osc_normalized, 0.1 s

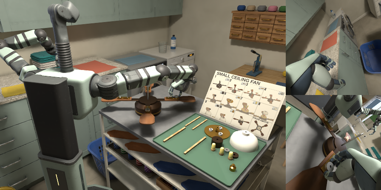R 472 -493 118, 1 -1 -100, -34 94 -1, 30, tips 13 18 104, 18 61 105, 4 62 105, -11 63 102. L 427 330 282, 0 0 -100, -99 -17 0, 48, tips 13 -9 104, 17 -70 106, 4 -70 105, -10 -71 103. Base. Camera -811 -653 712, 87 26 -42, 28 -96 -1

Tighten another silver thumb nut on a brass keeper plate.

[-0.002, 0.000, 0.001, 0.000, 0.000, 0.000, 0.17, 0.000, 0.000, 0.000, 0.000, 0.000, 0.000, 0.000, 0.000, 0.000, 0.000, 0.000, 0.000, -0.003, 0.000, 0.001, 0.000, 0.000, 0.000, -0.20, 0.000, 0.000, 0.000, 0.000, 0.000, 0.000, 0.000, 0.000, 0.000, 0.000, 0.000, 0.000, 0.000, 0.000, 0.000]
